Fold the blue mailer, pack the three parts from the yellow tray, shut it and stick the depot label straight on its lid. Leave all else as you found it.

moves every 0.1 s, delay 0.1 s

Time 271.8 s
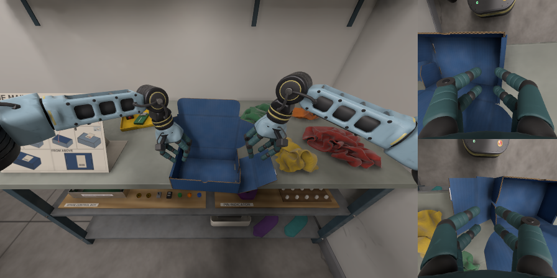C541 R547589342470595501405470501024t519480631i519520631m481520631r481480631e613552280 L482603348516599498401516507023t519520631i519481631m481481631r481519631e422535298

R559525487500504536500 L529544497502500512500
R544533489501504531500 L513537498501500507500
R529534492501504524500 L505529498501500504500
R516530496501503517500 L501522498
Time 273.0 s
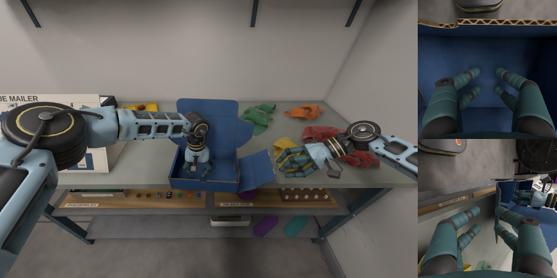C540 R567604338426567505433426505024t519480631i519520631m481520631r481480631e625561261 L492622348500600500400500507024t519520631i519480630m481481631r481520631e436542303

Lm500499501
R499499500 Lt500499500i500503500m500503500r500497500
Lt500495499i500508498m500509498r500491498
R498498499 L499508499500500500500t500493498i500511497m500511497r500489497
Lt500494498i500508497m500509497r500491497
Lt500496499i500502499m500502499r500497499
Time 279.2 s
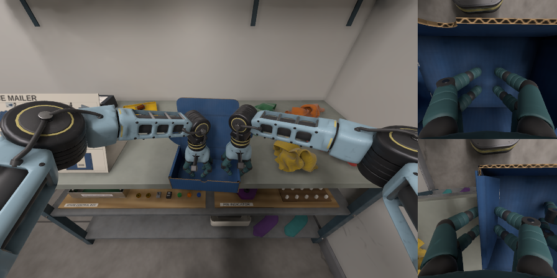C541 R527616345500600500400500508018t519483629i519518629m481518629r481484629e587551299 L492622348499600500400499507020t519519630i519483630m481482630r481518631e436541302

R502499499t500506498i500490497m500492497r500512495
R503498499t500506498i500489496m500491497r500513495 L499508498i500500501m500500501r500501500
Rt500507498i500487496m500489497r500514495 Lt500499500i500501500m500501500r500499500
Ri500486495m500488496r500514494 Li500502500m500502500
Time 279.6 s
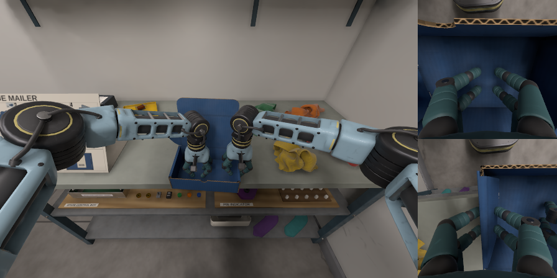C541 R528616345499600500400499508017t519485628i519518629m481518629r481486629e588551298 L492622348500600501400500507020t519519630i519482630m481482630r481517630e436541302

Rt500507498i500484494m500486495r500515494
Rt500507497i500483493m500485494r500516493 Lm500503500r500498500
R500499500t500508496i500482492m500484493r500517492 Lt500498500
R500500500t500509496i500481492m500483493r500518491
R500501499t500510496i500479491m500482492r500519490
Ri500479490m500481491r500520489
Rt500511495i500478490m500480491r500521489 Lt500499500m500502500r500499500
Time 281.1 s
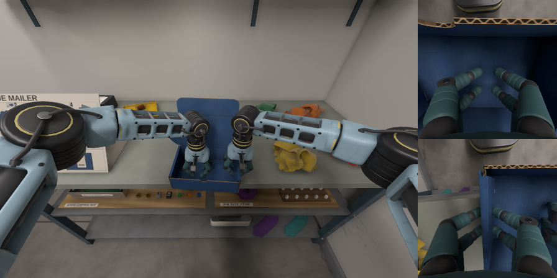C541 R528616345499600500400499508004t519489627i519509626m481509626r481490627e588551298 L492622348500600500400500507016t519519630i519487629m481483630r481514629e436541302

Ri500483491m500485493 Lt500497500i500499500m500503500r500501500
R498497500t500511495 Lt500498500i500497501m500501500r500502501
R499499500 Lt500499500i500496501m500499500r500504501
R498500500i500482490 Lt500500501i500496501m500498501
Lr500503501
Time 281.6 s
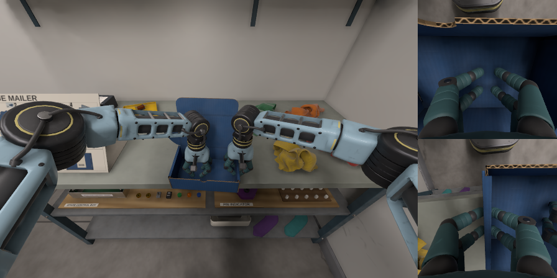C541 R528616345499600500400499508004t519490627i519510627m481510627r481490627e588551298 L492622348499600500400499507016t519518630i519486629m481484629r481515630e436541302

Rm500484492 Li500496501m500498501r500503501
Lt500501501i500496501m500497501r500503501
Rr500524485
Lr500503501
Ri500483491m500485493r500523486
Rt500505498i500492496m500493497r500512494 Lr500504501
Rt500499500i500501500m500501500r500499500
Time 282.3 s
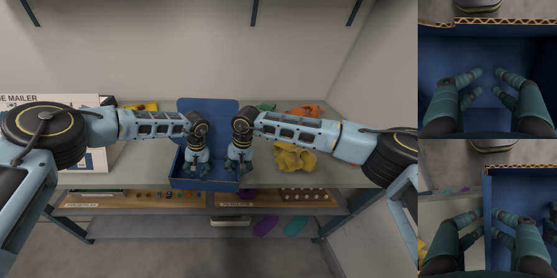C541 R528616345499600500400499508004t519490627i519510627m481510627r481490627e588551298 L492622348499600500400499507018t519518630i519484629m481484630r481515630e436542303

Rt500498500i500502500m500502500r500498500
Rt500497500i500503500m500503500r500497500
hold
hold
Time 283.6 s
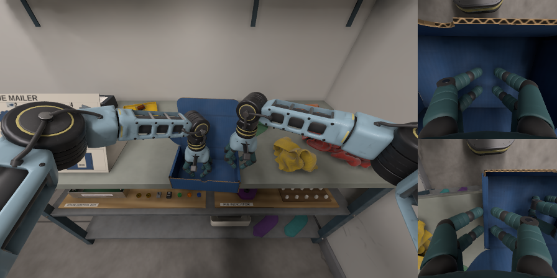C540 R529604345488599501401488508011t519486627i519513627m481513627r481487627e597549294 L492622348500600500400500507018t519518630i519484630m481484630r481516630e436542303

Rt500494503i500507503m500506503r500493503
R508500499501500509500t500493503i500507503m500507503r500492503
R501500500t500495502i500506502m500506502r500494502 Li500498501m500498501r500501501
Rr500496502 Lt500499500i500500501m500501500r500499500
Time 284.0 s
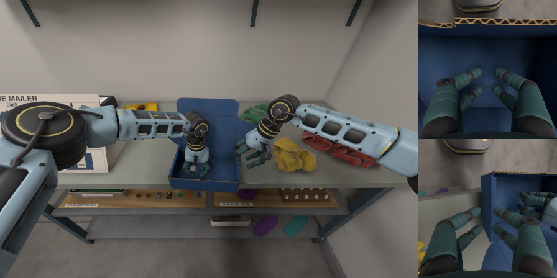C540 R533603345466594503406466507023t519480630i519519630m481519630r481481630e605552288 L492622348499600500400499507018t518518630i519484629m481484630r481517630e436542303

Rt500498501i500503501m500503501
Lm500501500
hold
R500501500
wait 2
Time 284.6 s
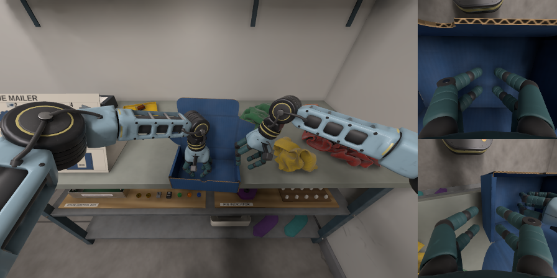C540 R534603345465594503406465507029t519477631i519522631m481522631r481477631e606553288 L492622348500600500400500507018t518518630i519484630m481484630r481517630e436542303

hold
R500501500
R500504500
R501507499
R501510499
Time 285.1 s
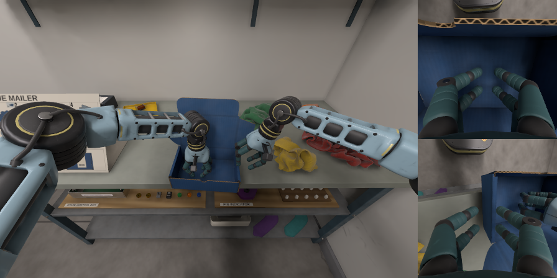C540 R534604345465594503406465507029t519477631i519522631m481522631r481477631e606553288 L492622348500600500400500507018t518518630i519484630m481484630r481517630e436542303

R501512499
R501513500
R501513500
R502513500
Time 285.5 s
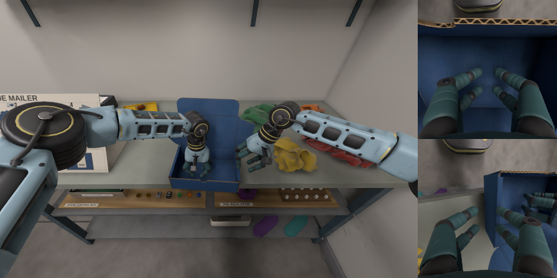C540 R535607345465594503407465507030t519477631i519523631m481523631r481477631e606554288 L492622348500600500400500507018t518518630i519484630m481484630r481517630e436542303

R502515500
hold
Ri500496501m500496501
R500512500i500495501 Lm500499501
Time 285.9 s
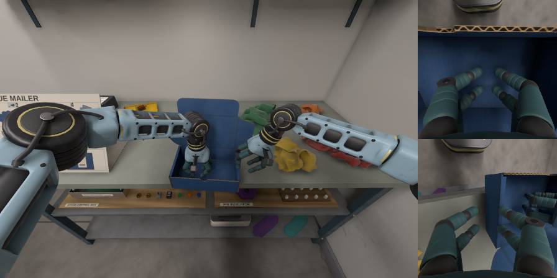C540 R535608346463593504407463507033t519477631i519527631m481526631r481477631e607555288 L492622349500600500400500507018t518518630i519484630m481484630r481516630e436542304

Ri500494501m500494501 Lt500500501i500499501r500500501
Ri500493501
Ri500492500m500493500 Lm500498501r500501501
R498505500t500502500i500494500r500503500 Li500498501
R495492500 Lt500501501m500497501r500502501
R498481501499500503500t500502500m500499500r500502500
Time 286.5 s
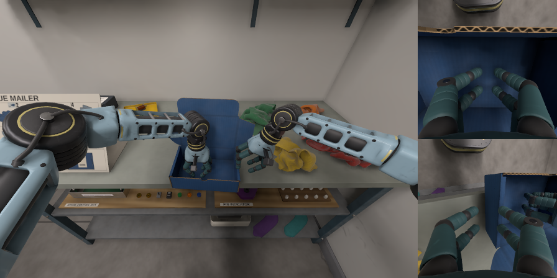C540 R535608346463593504407463507031t519478631i519525631m481525631r481479631e607555288 L492622349500600501400500507018t518518630i519484630m481484630r481516630e436542304

R505474503501500515500t500503500i500495499m500495499r500505499 Li500497501r500503501
R520472507502500526500t500508498i500489496m500488496r500512496
R535475511503500532500t500500501i500499500m500498500r500499500
R543480514503500530500t500498501
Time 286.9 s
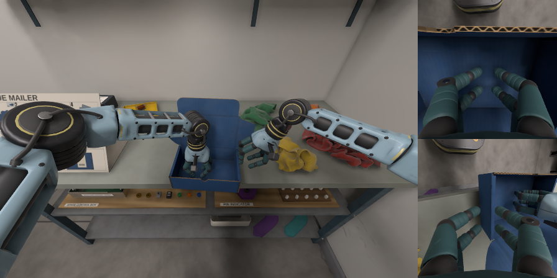C540 R537600346448585504415448507017t519484630i519516629m481517630r481486630e613557281 L492622348500600500400500507018t518518630i519484630m481484630r481516630e436542303

R542485514502500525500t500496501r500494502
R534489512502500518500r500497501
R525493509501500512500
R515496506501500507500
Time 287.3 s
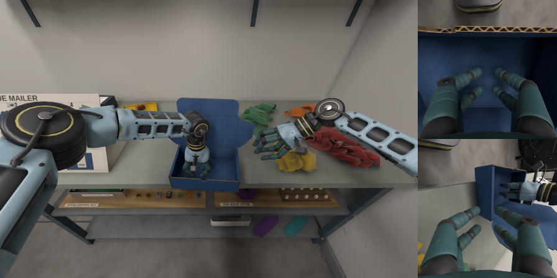C540 R550594351426567506433426505023t519480631i519519631m481520631r481481631e617560276 L492622348499600500400499507018t518518630i519484630m481484630r481516630e436542303

R508499503
hold
hold
R499500500
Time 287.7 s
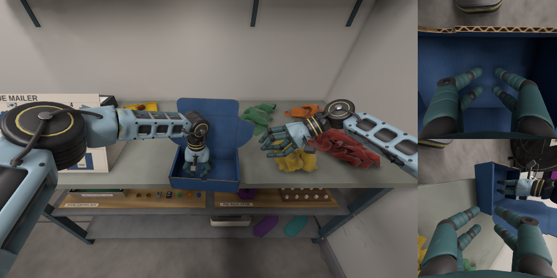C540 R553594352423564506436423504023t519480631i519519631m481520631r481480631e617561275 L492622348499600500400499507018t518518630i519484630m481484630r481516630e436542303

hold
hold
hold
R498500500
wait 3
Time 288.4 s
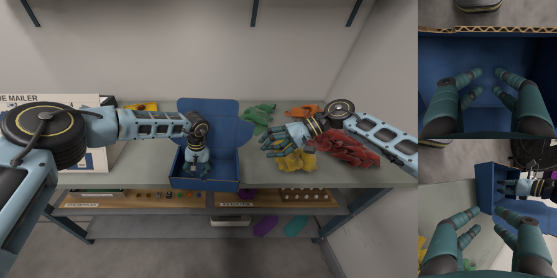C540 R553594352423564506436423504023t519480631i519519631m481520631r481480631e617561275 L492622348499600500400499507018t518518630i519484630m481484630r481516630e436542303

R495506521
R489511539
R478511538
R469507522
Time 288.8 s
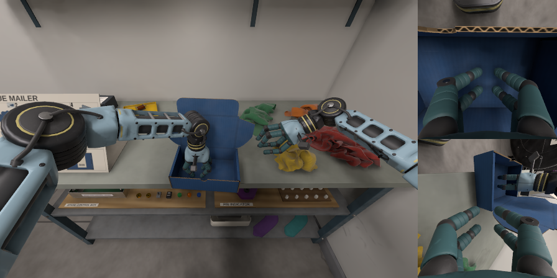C540 R550596361423564505436423504023t519480631i519519631m481520631r481480631e610562283 L492622348499600500400499507018t518518630i519484630m481484630r481516630e436542303

R473502501
R483500487e506497495
R490500478
R490500473
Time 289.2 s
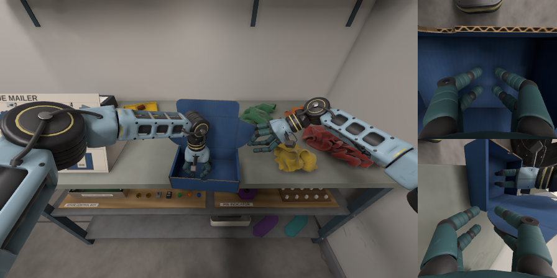C540 R543597359424564506436423505023t519480631i519519631m481519631r481480631e610562283 L492622348499600500400499507018t518518630i519484630m481484630r481516630e436542303

R484500472
R478500474
R471500480m500504501
R467500487m500506501
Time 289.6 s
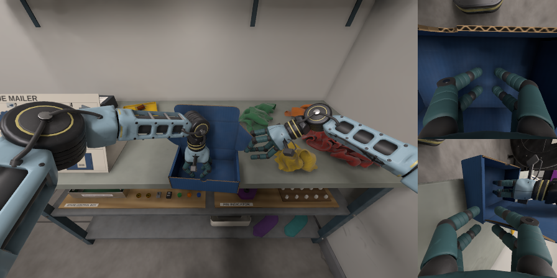C540 R537597351424564507436423505023t519480631i519519631m481515630r481480631e614561279 L492622348499600500400499507019t518519630i519484630m481484630r481516630e436542303

R465500496i500501500m500507502
R465500504m500508502
R468500512m500509502
R472500517m500510502
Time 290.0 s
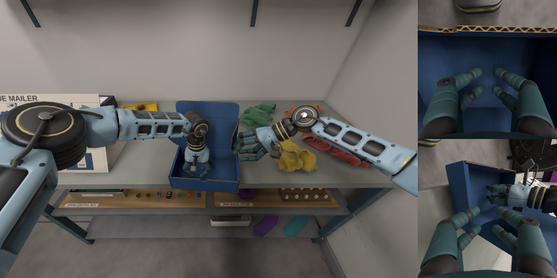C540 R527597351424564506436423505024t519480631i519520631m481517630r481480631e610562283 L492622348499600500400499507019t518519630i519484630m481484630r481516630e436542303

R479500521m500509502
R485500522
R491500520
R495500514
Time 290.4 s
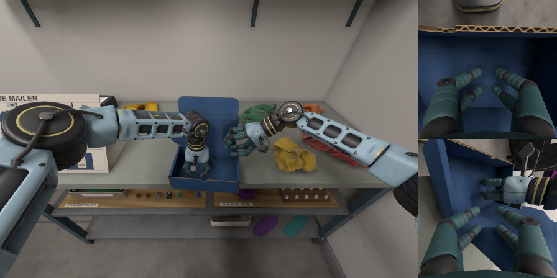C540 R521597357423564505436423504024t519480631i519520631m481523631r481480631e603562289 L492622348499600500400499507019t518518630i519484630m481484630r481516630e436542303

R500500495m500502501
R506500475
R518500460m500501501
R530500455m500499500
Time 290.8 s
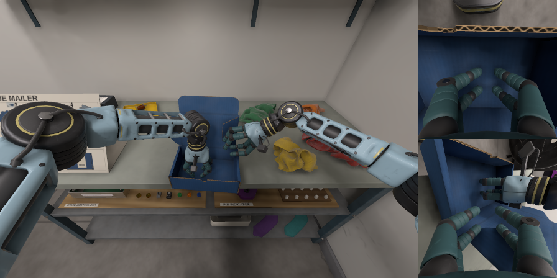C540 R523597352424564506436423504024t519480631i519520631m481524632r481480631e608562286 L492622348500600500400500507019t518518630i519484630m481484630r481516630e436542303

R545501459m500498500
R552501467m500497499
R541501479m500497499
R523500489499499500500m500497499
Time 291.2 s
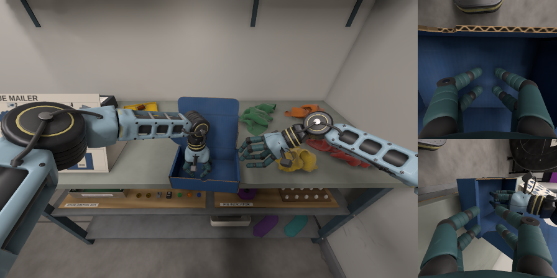C540 R538597341423564507436423504024t519480631i519520631m481522632r481480631e619561272 L492622348499600500400499507019t518518630i519484630m481484630r481516630e436542303

hold
hold
hold
hold
hold
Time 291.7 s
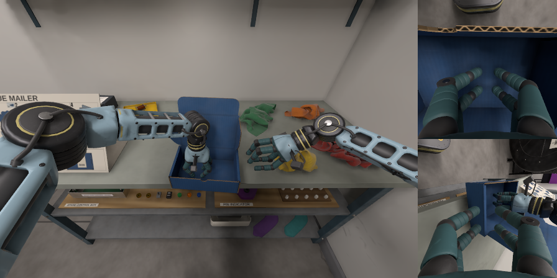C540 R540597340423564506436423505024t519480631i519520631m481520631r481480631e620561271 L492622348499600500400499507019t518518630i519484630m481484630r481516630e436542303

R475494495498500486500 L499498499
R451491492497500471500 L498486498
R432496494497500459500 L492464497
R427508499498501455500e425462571 L483443495500500497500t500501500i500498500m500497500r500502500
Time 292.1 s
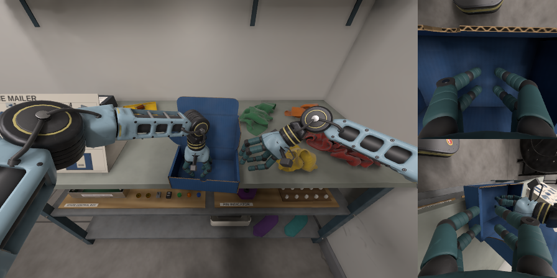C541 R528596338441581502419441506024t519480631i519520631m481520631r481480631e612556280 L491618347500600500400500507021t518519631i519482631m481482631r481518631e434539301

R435527505498501456500e412469565 L471434494500500489500i500498500m500498500
R447543508499501460500 L459437496498500479500
R464550508499501468500 L445447503497501470500
R478547506500501476500 L435460511497501466500
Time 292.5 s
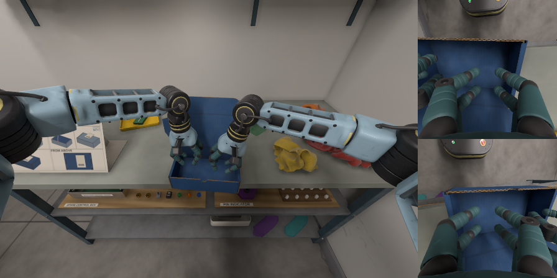C541 R511607340484599500402484508024t519480631i519520631m481520631r481480631e585548299 L481598347518598499402518507024t518520631i519480631m481480631r481520631e416533294

R490538503500501484500 L429476519497501466500
R497529501500500490500 L429488525497500468500
R500522500500500495500 L438498526498500474500
R501518500 L450503524499500480500
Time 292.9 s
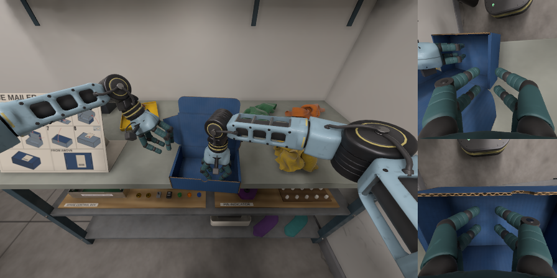C541 R509618341499600500400499508024t519480631i519520631m481520631r481480631e575551302 L459591354553585496415553507024t518520631i519480631m481480631r481520631e399543286

R501516499 L464505519499500486500
R501514499 L476504513500500491500
R501510499 L487502507500500495500
hold
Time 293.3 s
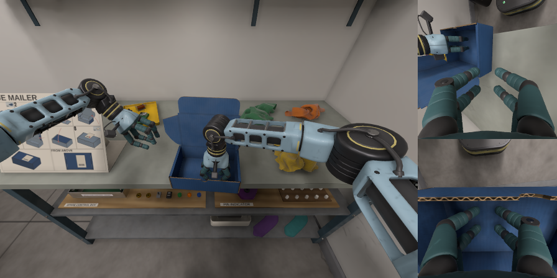C540 R508622342500600501400500508024t519480631i519520631m481520631r481480631e573552303 L449592360564577495423564507024t518520631i519480631m481480631r481520631e399548287

L499501502
hold
hold
Ri500500501
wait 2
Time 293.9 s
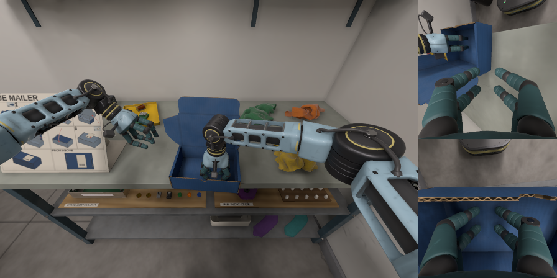C540 R508621342500600500400500508024t519480631i519520631m481520631r481480631e573553304 L449593360564577495424564507024t518520631i519480631m481480631r481520631e399548288

Rt500500501 L501500502
Ri500500501
hold
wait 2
Rm500500501 L508506519
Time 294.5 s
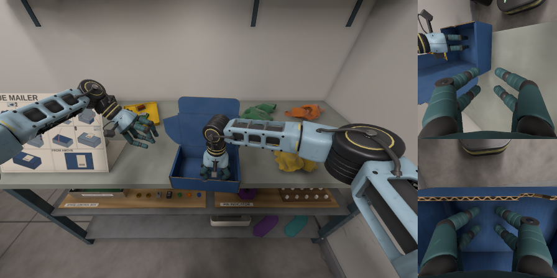C540 R508621342500600500400500508024t519480631i519520631m481520631r481480631e573553304 L449593361564577495424564506024t518520631i519480631m481480631r481520631e400548288

L517511535500500499500
Rr500500501 L529512532499500494500
Rr500500501 L535509515499500490500
Rt499501501 L527505496500499490500
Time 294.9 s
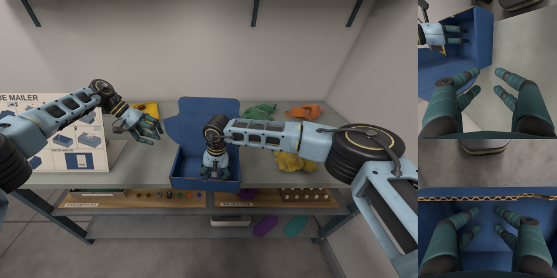C540 R508621342500600500400500508024t519480631i519520631m481520631r481480631e573552303 L454595369567574494426567506024t518520631i519480631m481480631r481520631e412552296

L514502484
L506501477500500495500
L505501472500500496500
L511501471499500495500e475498481
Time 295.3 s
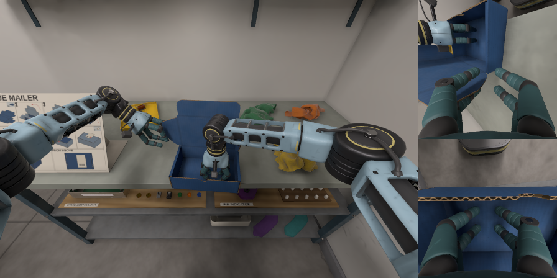C540 R508621342500600500400500508024t519480631i519520631m481520631r481480631e573552303 L460596364573569495432573506024t518520631i519480631m481481631r481520631e404553292

L518500471499500494500
Rr500499500 L526500476m500496501
Rm500501500 L531500481m500493502
L534500491
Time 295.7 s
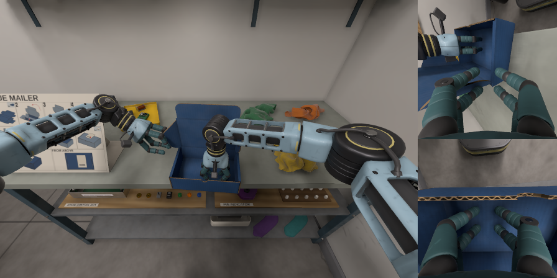C540 R508622342500600500400500508024t518480632i519520631m481520631r481480631e573553304 L465597356576565495436576505024t518520631i519480631m481485629r481520631e398553287

L535500499m500491503
Rt500501500 L533500507m500491503
L530500513m500490503
L523500517
